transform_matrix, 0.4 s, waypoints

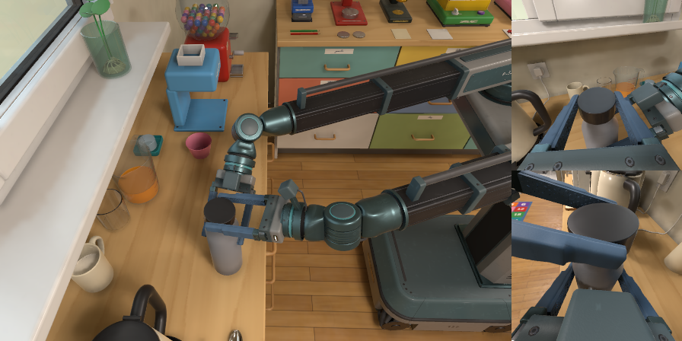R 842 322 927, 20 81 -55, 97 -24 0, 69. L 844 322 1015, 95 -24 -19, -24 -97 0, 61. Camera 745 703 1573, 4 -66 -75, -100 -3 -2
right matrix: 0.132 0.971 0.201 0.842 0.538 -0.240 0.808 0.322 0.833 0.001 -0.554 0.927; gripper: 0.069
left matrix: 0.181 -0.239 0.954 0.844 -0.040 -0.971 -0.236 0.322 0.983 0.005 -0.185 1.015; gripper: 0.061

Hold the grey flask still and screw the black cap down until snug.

right matrix: 0.127 0.972 0.197 0.842 0.537 -0.234 0.810 0.321 0.834 0.003 -0.552 0.927; gripper: 0.059
left matrix: 0.225 -0.240 0.944 0.846 -0.046 -0.971 -0.235 0.321 0.973 0.010 -0.229 1.004; gripper: 0.051
